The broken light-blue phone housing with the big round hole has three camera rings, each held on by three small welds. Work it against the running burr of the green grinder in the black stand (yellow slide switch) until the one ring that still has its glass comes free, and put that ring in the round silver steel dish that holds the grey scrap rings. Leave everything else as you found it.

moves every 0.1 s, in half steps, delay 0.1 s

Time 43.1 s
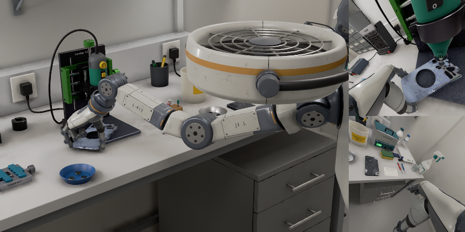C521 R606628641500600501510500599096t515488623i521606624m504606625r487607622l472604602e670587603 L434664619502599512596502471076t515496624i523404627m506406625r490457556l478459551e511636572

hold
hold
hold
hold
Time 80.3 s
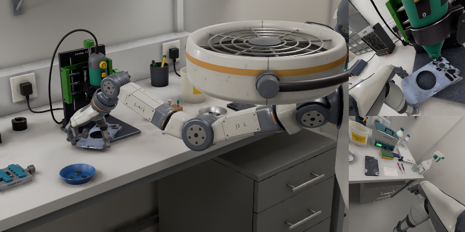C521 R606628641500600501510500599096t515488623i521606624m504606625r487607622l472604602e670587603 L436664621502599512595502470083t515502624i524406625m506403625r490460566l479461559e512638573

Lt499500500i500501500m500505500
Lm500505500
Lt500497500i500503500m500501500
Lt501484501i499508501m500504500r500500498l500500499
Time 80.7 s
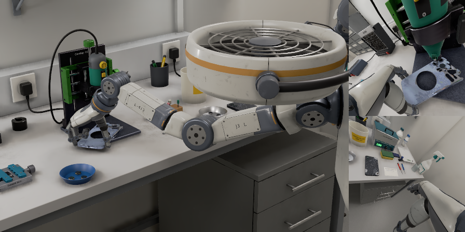C521 R606628641500600501510500599096t515488623i521606624m504606625r487607622l472604602e670587603 L436664621502599512595502470079t515503624i524408625m506409625r490460566l479461559e512638573

Lt501474500i499512500m500508499r500500497l501500497
Lt502470499i499515500m500513499
Lr500500497l501499497
Li499516500m500514499r500500497l501500497
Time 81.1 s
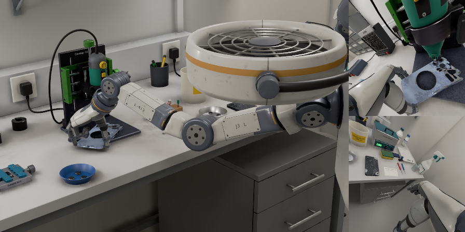C521 R606628641500600501510500599096t515488623i521606624m504606625r487607622l472604602e670587603 L436664621502599512595502470075t515499624i524409625m506409625r490460563l479461557e512638573

Ll500500498
Lr500500497l500500498
hold
Lr500499497l500499498
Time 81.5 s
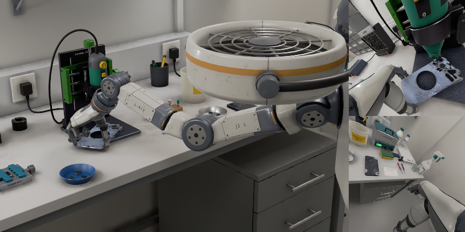C521 R606628641500600501510500599096t515488623i521606624m504606625r487607622l472604602e670587603 L436664621502599512595502470075t515500624i524409625m506409625r490460560l479461554e512638573

hold
hold
Lr500499498l500499499
hold
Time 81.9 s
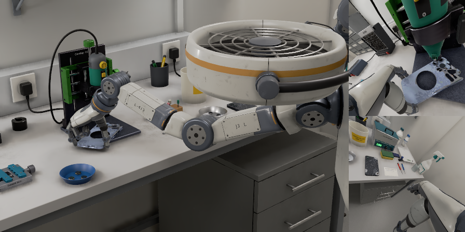C521 R606628641500600501510500599096t515488623i521606624m504606625r487607622l472604602e670587603 L436664621502599512595502470075t515500624i524409625m506409625r490459558l479460552e512638573

hold
Lr499499499l500499499
hold
hold
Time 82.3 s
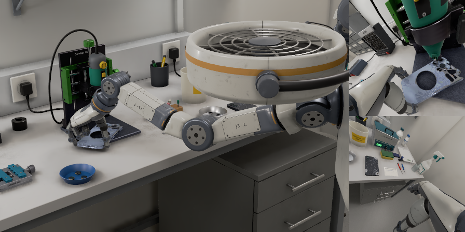C521 R606628641500600501510500599096t515488623i521606624m504606625r487607622l472604602e670587603 L436664621502599512595502470075t515500624i524409625m506409625r490458556l478458551e512638573

hold
hold
hold
hold
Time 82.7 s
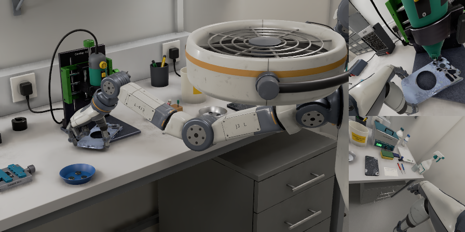C521 R606628641500600501510500599096t515488623i521606624m504606625r487607622l472604602e670587603 L436664621502599512595502470075t515500624i524409625m506409625r490458556l478458551e512638573

hold
hold
hold
hold
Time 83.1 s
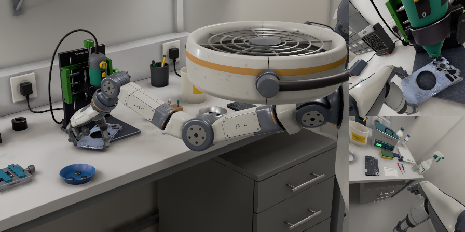C521 R606628641500600501510500599096t515488623i521606624m504606625r487607622l472604602e670587603 L436664621502599512595502470075t515500624i524409625m506409625r490458556l478458551e512638573

hold
hold
hold
hold
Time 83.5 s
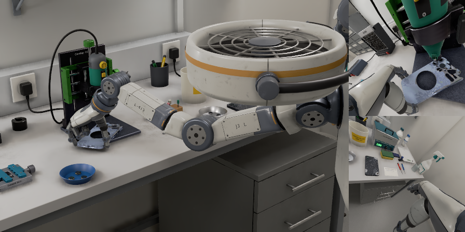C521 R606628641500600501510500599096t515488623i521606624m504606625r487607622l472604602e670587603 L436664621502599512595502470075t515500624i524409625m506409625r490458556l478458551e512638573

hold
hold
hold
hold
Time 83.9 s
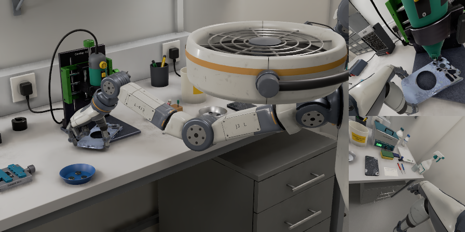C521 R606628641500600501510500599096t515488623i521606624m504606625r487607622l472604602e670587603 L436664621502599512595502470075t515500624i524409625m506409625r490458556l478458551e512638573

hold
hold
hold
hold
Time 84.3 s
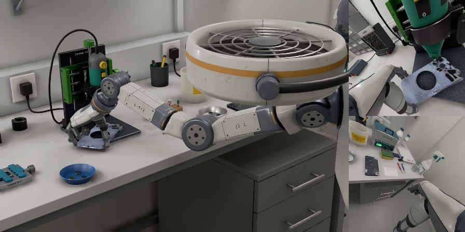C521 R606628641500600501510500599096t515488623i521606624m504606625r487607622l472604602e670587603 L436664621502599512595502470075t515500624i524409625m506409625r490458556l478458551e512638573

hold
hold
hold
hold
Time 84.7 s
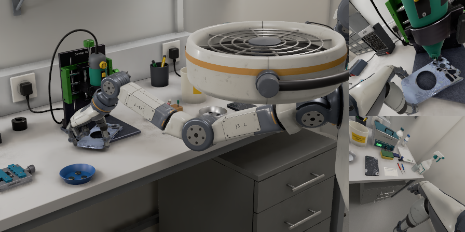C521 R606628641500600501510500599096t515488623i521606624m504606625r487607622l472604602e670587603 L436664621502599512595502470075t515500624i524409625m506409625r490458556l478458551e512638573

hold
hold
hold
hold
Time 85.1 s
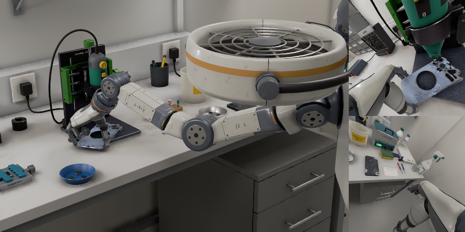C521 R606628641500600501510500599096t515488623i521606624m504606625r487607622l472604602e670587603 L436664621502599512595502470075t515500624i524409625m506409625r490458556l478458551e512638573

hold
hold
hold
hold
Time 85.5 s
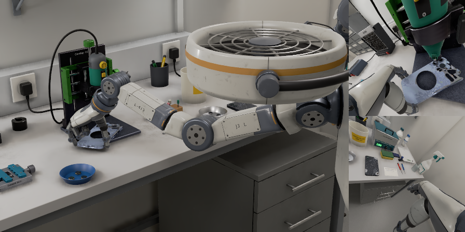C521 R606628641500600501510500599096t515488623i521606624m504606625r487607622l472604602e670587603 L436664621502599512595502470075t515500624i524409625m506409625r490458556l478458551e512638573

hold
hold
hold
hold
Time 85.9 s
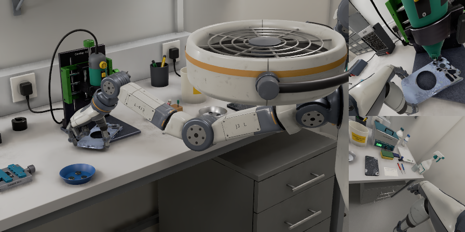C521 R606628641500600501510500599096t515488623i521606624m504606625r487607622l472604602e670587603 L436664621502599512595502470075t515500624i524409625m506409625r490458556l478458551e512638573

hold
hold
hold
hold
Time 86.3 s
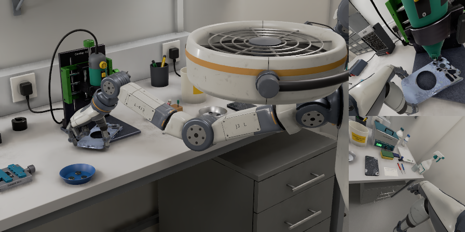C521 R606628641500600501510500599096t515488623i521606624m504606625r487607622l472604602e670587603 L436664621502599512595502470075t515500624i524409625m506409625r490458556l478458551e512638573

hold
hold
hold
hold
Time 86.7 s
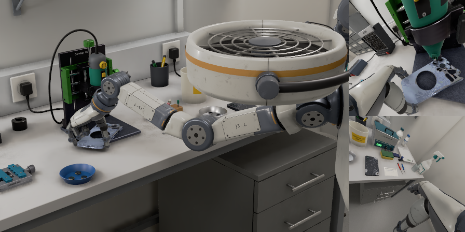C521 R606628641500600501510500599096t515488623i521606624m504606625r487607622l472604602e670587603 L436664621502599512595502470075t515500624i524409625m506409625r490458556l478458551e512638573

hold
hold
hold
hold
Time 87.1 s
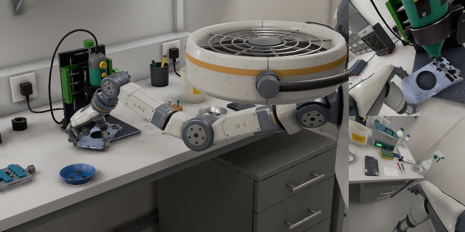C521 R606628641500600501510500599096t515488623i521606624m504606625r487607622l472604602e670587603 L436664621502599512595502470075t515500624i524409625m506409625r490458556l478458551e512638573

hold
hold
L497500503496498501500
L493500504492498503500
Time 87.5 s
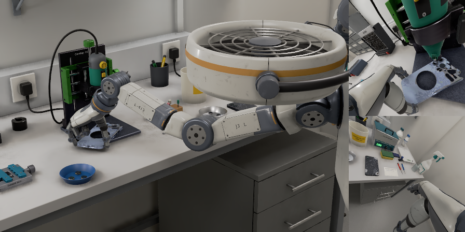C521 R606628641500600501510500599096t515488623i521606624m504606625r487607622l472604602e670587603 L436664621502599512595502470075t515500624i524409625m506409625r490458556l478458551e512638573

L490500504493498501500
L490500501
L490500499
L493500496
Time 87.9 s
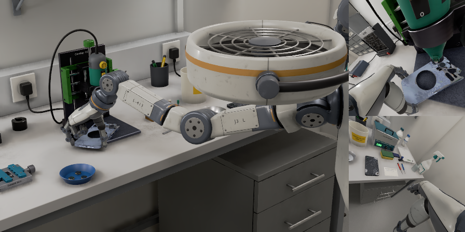C521 R606628641500600501510500599096t515488623i521606624m504606625r487607622l472604602e670587603 L433664621501600508596501471075t515500624i524409625m506409625r490458556l478458551e511634574

L499502496504500499500
L503504494508500497500
L504504493
L504502493
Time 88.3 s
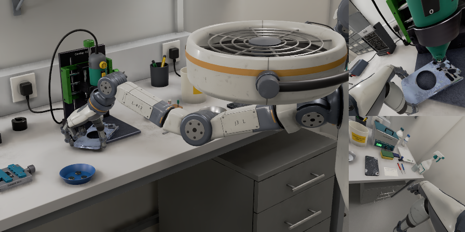C521 R606628641500600501510500599096t515488623i521606624m504606625r487607622l472604602e670587603 L433664620502599512596502471075t515500624i524409625m506409625r490458556l478458551e511635573

L506502497500500500500
hold
L501502499
L501502499
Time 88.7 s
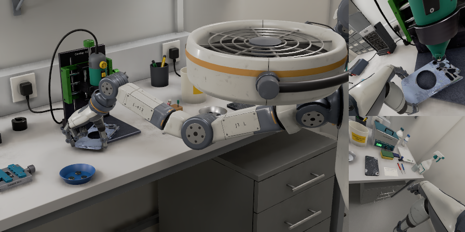C521 R606628641500600501510500599096t515488623i521606624m504606625r487607622l472604602e670587603 L434664620502599512596502471075t516499624i524409625m506409625r490458556l478458551e511637573

hold
L501502499
hold
L501502499
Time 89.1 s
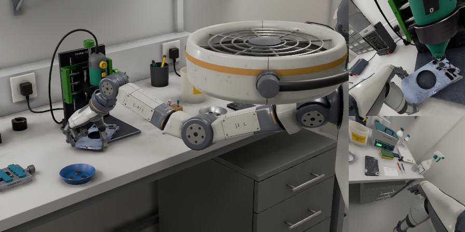C521 R606628641500600501510500599096t515488623i521606624m504606625r487607622l472604602e670587603 L434664620502599512596502471075t517499624i524409625m506409625r490458556l478458551e512637572

hold
L501502499
Lt498471499r500499500
L501502499
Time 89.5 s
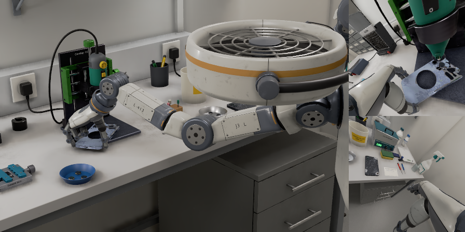C521 R606628641500600501510500599096t515488623i521606624m504606625r487607622l472604602e670587603 L435664620502599512596502471075t517499624i524409625m506410625r490458556l478458551e512637572

hold
hold
hold
hold
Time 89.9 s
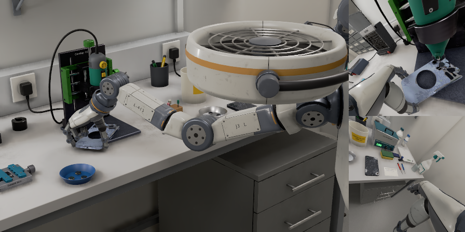C521 R606628641500600501510500599096t515488623i521606624m504606625r487607622l472604602e670587603 L435664620502599512596502471075t517499625i524409625m506410625r490457556l478458551e512638572

hold
L500502500
hold
hold
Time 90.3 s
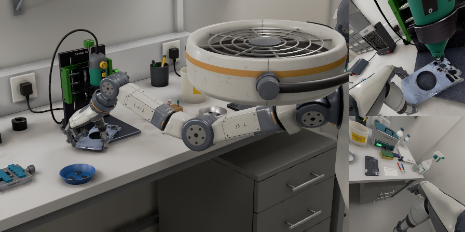C521 R606628641500600501510500599096t515488623i521606624m504606625r487607622l472604602e670587603 L435664620502599512596502471075t514499624i524409625m506409625r490457556l478458551e512638572

hold
hold
hold
hold
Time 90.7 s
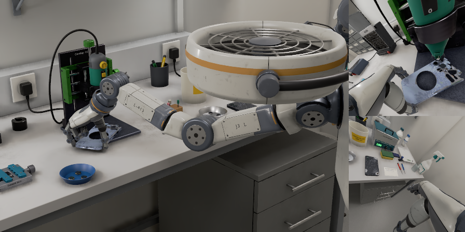C521 R606628641500600501510500599096t515488623i521606624m504606625r487607622l472604602e670587603 L435664620502599512596502471075t514499624i524409625m506409625r490457556l478458551e512638572

hold
Lt502471499
hold
hold
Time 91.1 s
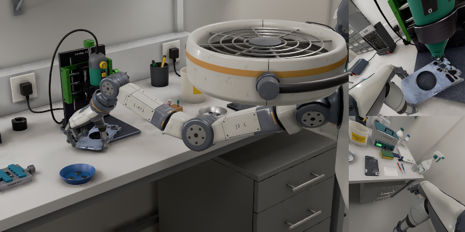C521 R606628641500600501510500599096t515488623i521606624m504606625r487607622l472604602e670587603 L435664620502599512596502471075t514499624i524409625m506409625r490457556l478458551e512638572

hold
hold
Lt503471499i498516500
hold
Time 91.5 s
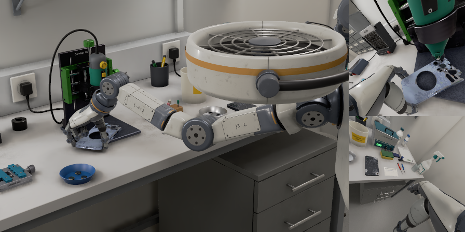C521 R606628641500600501510500599096t515488623i521606624m504606625r487607622l472604602e670587603 L435664620502599512596502471075t514499624i524409625m506409625r490457556l478458551e512638572

hold
hold
hold
hold
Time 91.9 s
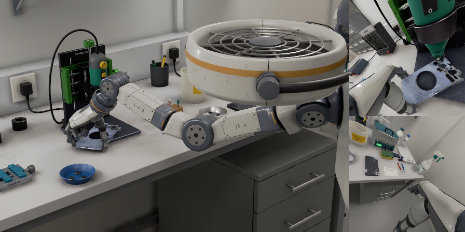C521 R606628641500600501510500599096t515488623i521606624m504606625r487607622l472604602e670587603 L435664620502599512596502471075t515500624i524409625m506409625r490457556l478458551e512638572

hold
hold
hold
Lt504471499
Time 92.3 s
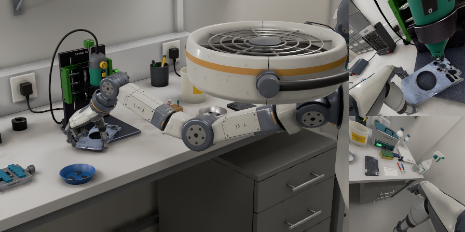C521 R606628641500600501510500599096t515488623i521606624m504606625r487607622l472604602e670587603 L435664620502599512596502470075t515500624i524409625m506409625r490457556l478458551e512638572

hold
hold
hold
L500502500500498500500
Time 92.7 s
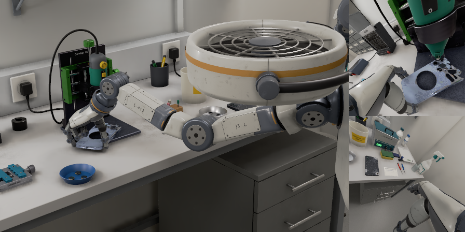C521 R606628641500600501510500599096t515488623i521606624m504606625r487607622l472604602e670587603 L435664620502599512596502470075t515500624i524409625m506409625r490457556l478458551e512638572

hold
hold
hold
hold
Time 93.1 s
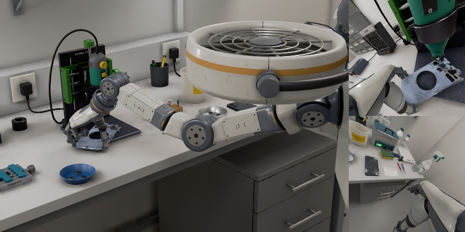C521 R606628641500600501510500599096t515488623i521606624m504606625r487607622l472604602e670587603 L435664620502599512596502471075t515500624i524409625m506409625r490457556l478458551e512638572

hold
hold
hold
hold
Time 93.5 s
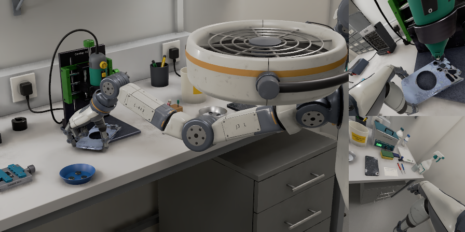C521 R606628641500600501510500599096t515488623i521606624m504606625r487607622l472604602e670587603 L435664620502599512596502471075t515500624i524409625m506409625r490457556l478458551e512638572

hold
hold
hold
hold
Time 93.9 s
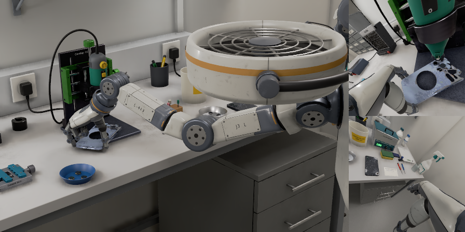C521 R606628641500600501510500599096t515488623i521606624m504606625r487607622l472604602e670587603 L435664620502599512596502471075t515500624i524409625m506409625r490457556l478458551e512638572

hold
L503500500496500501500
L506498497492500503500
L507498493
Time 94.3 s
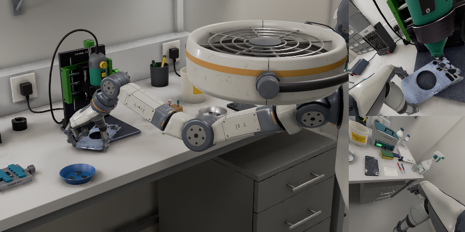C521 R606628641500600501510500599096t515488623i521606624m504606625r487607622l472604602e670587603 L435664619501599510596502471075t516500625i524409625m506410625r490457556l478458551e512638572

L504498490
L501498490
L500500492
hold
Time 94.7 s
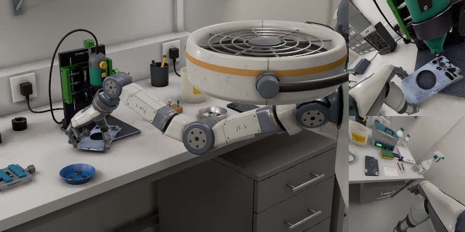C521 R606628641500600501510500599096t515488623i521606624m504606625r487607622l472604602e670587603 L436664617501600508596502471075t517500625i524409625m506410625r490457556l478458551e512640571

hold
Lt500471499
hold
hold
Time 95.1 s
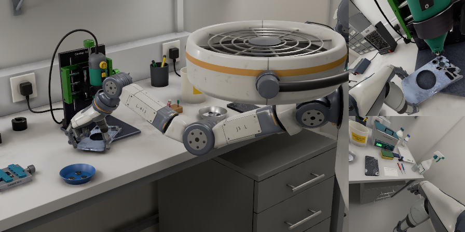C521 R606628641500600501510500599096t515488623i521606624m504606625r487607622l472604602e670587603 L436664617501600509596502471075t517500625i524409625m506410625r490457556l478458551e512640571

hold
hold
hold
hold
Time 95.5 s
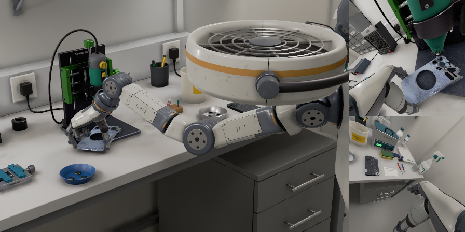C521 R606628641500600501510500599096t515488623i521606624m504606625r487607622l472604602e670587603 L436664617501600509596502471075t516500625i524409625m506410625r490457556l478458551e512640571

hold
hold
Lt499471499
hold
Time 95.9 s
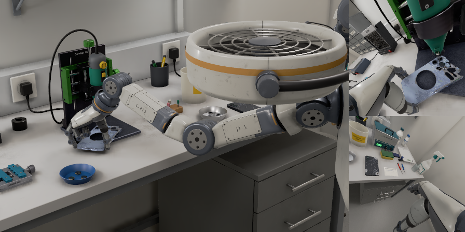C521 R606628641500600501510500599096t515488623i521606624m504606625r487607622l472604602e670587603 L436664617501600509596502471075t516500625i524409625m506410625r490457556l478458551e512640571

hold
hold
hold
hold
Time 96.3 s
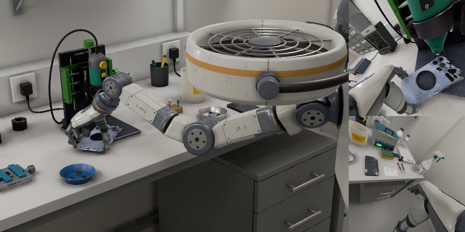C521 R606628641500600501510500599096t515488623i521606624m504606625r487607622l472604602e670587603 L436664617501600509596502471075t515500624i524409625m506410625r490457556l478458551e512640571

hold
hold
hold
hold
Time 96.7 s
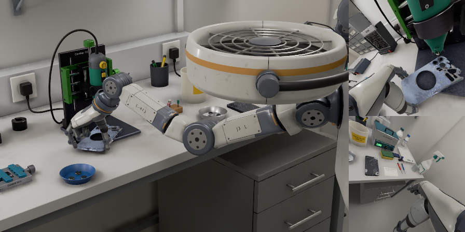C521 R606628641500600501510500599096t515488623i521606624m504606625r487607622l472604602e670587603 L436664617501600509596502471075t515500624i524409625m506410625r490457556l478458551e512640571

hold
hold
hold
Lt502471499m500513498
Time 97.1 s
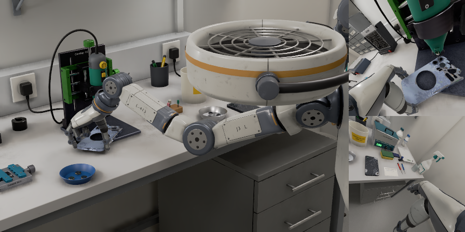C521 R606628641500600501510500599096t515488623i521606624m504606625r487607622l472604602e670587603 L436664617501600509596502471075t515500624i524409625m506410625r490457556l478458551e512640571

hold
hold
hold
hold
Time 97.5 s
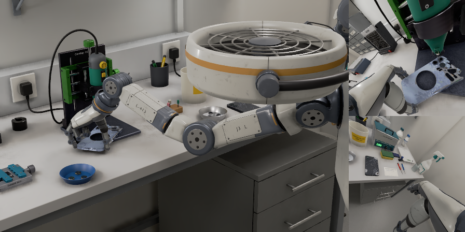C521 R606628641500600501510500599096t515488623i521606624m504606625r487607622l472604602e670587603 L436664617501600509596502471075t515500624i524409625m506410625r490457556l478458551e512640571

hold
hold
hold
hold
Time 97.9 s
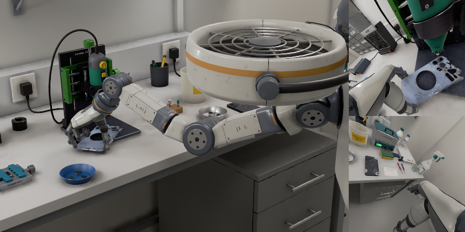C521 R606628641500600501510500599096t515488623i521606624m504606625r487607622l472604602e670587603 L436664617501600509596502471075t515500624i524409625m506410625r490457556l478458551e512640571

hold
hold
hold
hold
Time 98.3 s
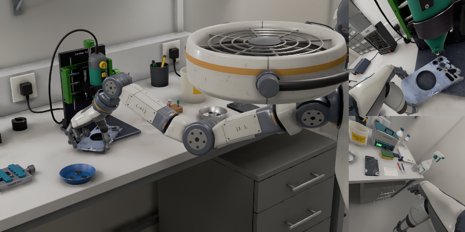C521 R606628641500600501510500599096t515488623i521606624m504606625r487607622l472604602e670587603 L436664617501600509596502471075t515500624i524409625m506410625r490457556l478458551e512640571

hold
hold
hold
hold
